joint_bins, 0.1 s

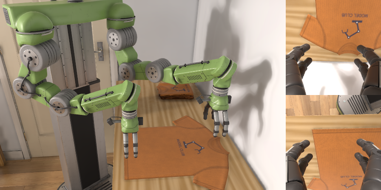R joints -32 -31 87 58 116 152 4, 393 -4 896, 0 0 -100, -81 59 0, 105, tips 18 -61 147, 18 60 147, -18 60 147, -18 -60 147. L joints 9 22 70 20 60 -148 15, 601 281 979, 0 0 -100, -81 59 0, 105, tips 18 61 147, 18 -60 147, -18 -60 147, -18 60 147. Torso joints 676. Base. Camera 1032 -485 1554, -67 58 -46, 65 76 0

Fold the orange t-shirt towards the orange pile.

128 129 124 130 130 126 130 184 128 129 128 128 126 128 128 126 128 128 130 128 129 128 123 131 125 132 124 183 128 127 128 128 130 128 128 130 128 128 126 128 128 128 128 128
